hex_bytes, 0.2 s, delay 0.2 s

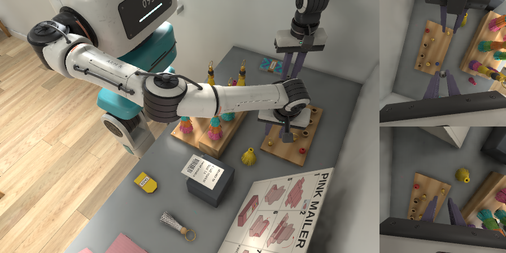R 225 680 454, 7 97 25, -95 -1 30, 33. L 282 580 605, 1 100 0, -100 1 5, 21. Base. Camera 773, -7 81 59, 100 8 0

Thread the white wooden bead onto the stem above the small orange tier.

8077FF813800800800BD083C9E2673800800800D9B800800800
